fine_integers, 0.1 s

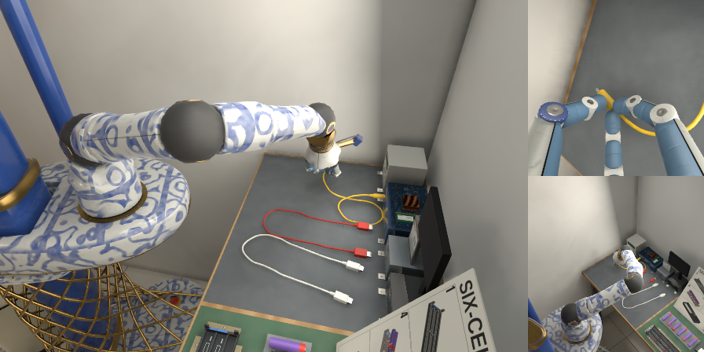R 601 109 50, 22 43 -88, -39 -78 -48, 9, tips 0 -21 147, 8 0 143, -7 0 142. Base. Camera 392 -667 651, 4 79 -62, 100 -8 -4
60133,10911,4993,-25782,6057,-1580,872,0,-2126,14661,836,-20,14288,-745,-26,14243,0,0,0

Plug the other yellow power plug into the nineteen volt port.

61191,10628,5072,-25254,8035,-2250,601,0,-2138,14663,-632,-104,13521,631,-194,13475,-8,-3,-1
